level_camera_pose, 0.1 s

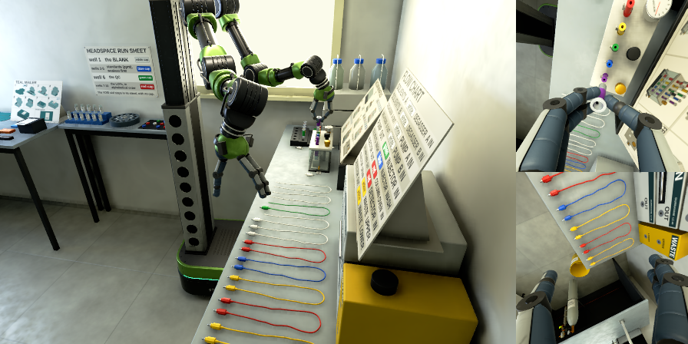R -62 434 719, 13 95 -29, 86 -26 -45, 126, tips 0 -75 146, 12 74 147, -12 74 147. L 263 502 1442, -11 99 0, 99 11 -1, 4, tips 0 11 145, 12 -11 146, -12 -10 147. Base. Camera 757, -2 47 88, 100 3 0
R485609430513595471586474455126t500500500i500500500m500500500 L566626611489599500599511499004t500500500i500500500m500500500 B500500500

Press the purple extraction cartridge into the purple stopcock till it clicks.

L566626611489599500599511499000t500493497i500505498m500507497
